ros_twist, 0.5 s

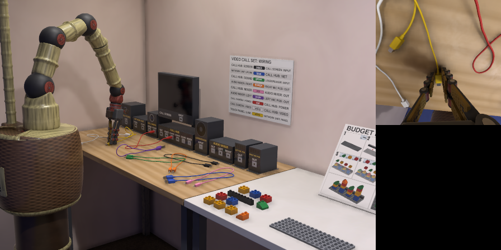R 499 157 823, -18 -2 -98, 12 -99 0, 18. Base. Camera -859 -1937 1451, 66 72 -21, 74 -68 0

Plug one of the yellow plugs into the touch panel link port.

twist: {linear: {x: 0.005, y: 0.010, z: 0.089}, angular: {x: 0.00, y: 0.01, z: -0.09}}
gripper: {position: 0.000}
cmd_vel: {linear: {x: 0.000, y: 0.000}, angular: {z: 0.000}}
